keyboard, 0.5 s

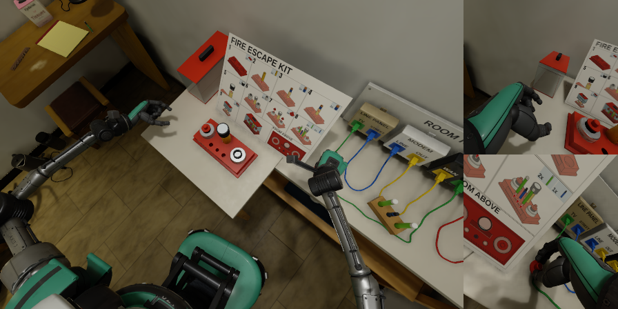R 214 729 195, 0 100 1, 60 -1 80, 18, tips 15 33 125, 24 66 125, 6 67 126, -10 40 66, -22 39 60. L -334 657 398, 79 62 -1, -2 1 -100, 28, tips 15 -17 124, 15 -76 125, 6 -43 74, -10 -40 66, -21 -39 59. Base. Camera 754, -12 94 33, 99 13 0

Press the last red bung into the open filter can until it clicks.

R> x16 thumb 2 13 -6 index -1 -6 -1 middle -1 -7 -3 ring 0 0 -4 little 1 0 -4 L> x1
